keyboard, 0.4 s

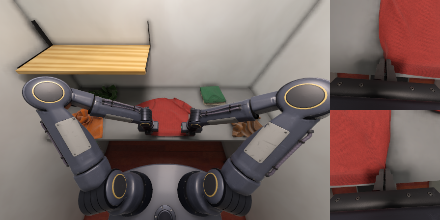R 147 644 318, 0 99 17, 100 0 0, 2. L -92 642 325, 0 98 17, 100 0 -1, 3. Base. Head 0 52. Camera 1469, 0 79 61, 100 0 0

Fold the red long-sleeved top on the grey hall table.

R> f3 x2 L> d1 f3 x3
